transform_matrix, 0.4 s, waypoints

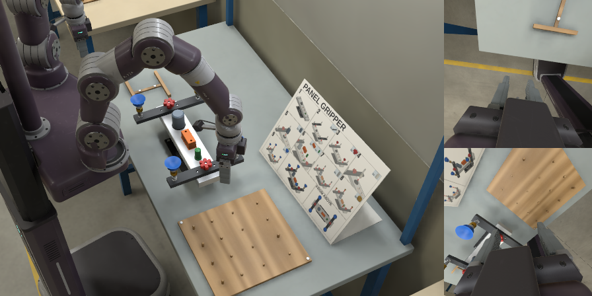R 341 -364 219, 0 0 -100, -74 -68 0, 80. L 261 408 167, 0 0 -100, -21 -98 0, 37. Base. Camera -271 -1192 1448, 39 54 -74, 82 -58 0
right matrix: 0.675 -0.738 0.002 0.341 -0.738 -0.675 0.003 -0.364 0.000 -0.004 -1.000 0.219; gripper: 0.080
left matrix: 0.977 -0.212 -0.002 0.261 -0.212 -0.977 0.001 0.408 -0.002 -0.001 -1.000 0.167; gripper: 0.037
base: 0.000 0.000 0.000

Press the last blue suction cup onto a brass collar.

done
